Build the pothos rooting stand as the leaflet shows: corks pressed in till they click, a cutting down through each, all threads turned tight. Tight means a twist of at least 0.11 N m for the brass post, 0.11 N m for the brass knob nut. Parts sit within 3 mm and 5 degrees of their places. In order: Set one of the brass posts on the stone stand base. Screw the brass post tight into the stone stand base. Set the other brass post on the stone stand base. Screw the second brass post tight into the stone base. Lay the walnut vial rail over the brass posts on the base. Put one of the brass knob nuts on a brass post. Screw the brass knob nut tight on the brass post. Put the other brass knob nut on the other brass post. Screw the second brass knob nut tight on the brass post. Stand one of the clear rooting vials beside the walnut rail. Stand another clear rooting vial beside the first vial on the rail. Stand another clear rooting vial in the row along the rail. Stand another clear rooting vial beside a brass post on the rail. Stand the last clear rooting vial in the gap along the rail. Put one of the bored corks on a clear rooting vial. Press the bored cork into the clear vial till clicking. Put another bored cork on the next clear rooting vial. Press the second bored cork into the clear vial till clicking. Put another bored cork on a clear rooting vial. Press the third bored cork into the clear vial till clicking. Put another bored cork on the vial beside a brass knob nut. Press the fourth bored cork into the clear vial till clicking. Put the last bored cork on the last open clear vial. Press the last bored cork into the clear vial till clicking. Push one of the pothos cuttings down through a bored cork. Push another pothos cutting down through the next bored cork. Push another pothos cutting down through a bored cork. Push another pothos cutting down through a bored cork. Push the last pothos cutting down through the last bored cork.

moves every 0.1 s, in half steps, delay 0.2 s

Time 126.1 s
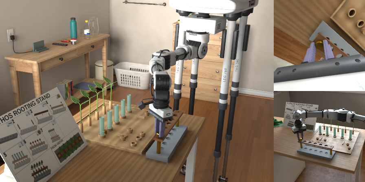C521 R533668557500600500469500595024e537611647

R500506500498620499500
R499506497500620500500e501498498
R499506497501620498500
R499506497499620497500
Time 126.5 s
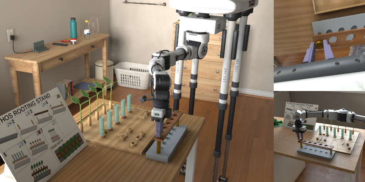C521 R533668557500600500550500587024e536611647

R499506497498622499500e496502503
R499506497500622500500
R499506497500620500500
R499506497498620499500e497500501
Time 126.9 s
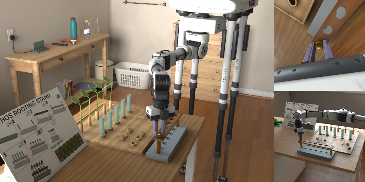C521 R534668557500600500598500521024e537611647

R498506499498620499500
R498506499498620499500
R498506499498620499500
R499504497499620497500e498498499
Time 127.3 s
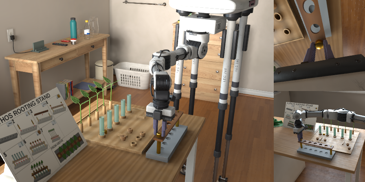C521 R534668557499600500582501442024e537611647

R498504499499620497500
R498504499498620499500
R498504499498622499500
R498506499500622500500e500498500
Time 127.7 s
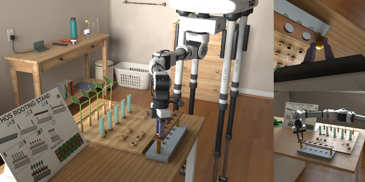C521 R534668557500600500512500401024e536612647

R498504499500620500500
R498504499500618500500
R498504499498606499500
R498504499498588499500
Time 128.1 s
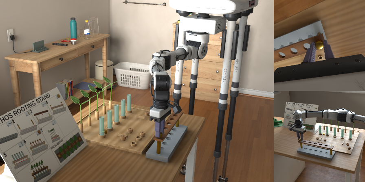C521 R534668557500600500435500424024e537612647

R498504499500554500500e499496502
hold
hold
hold
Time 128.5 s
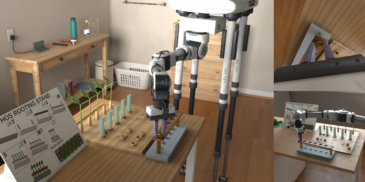C521 R534668557500600500406500466024e537611647

R497506501500500500510
R497506501500502500508
hold
hold
R500502500
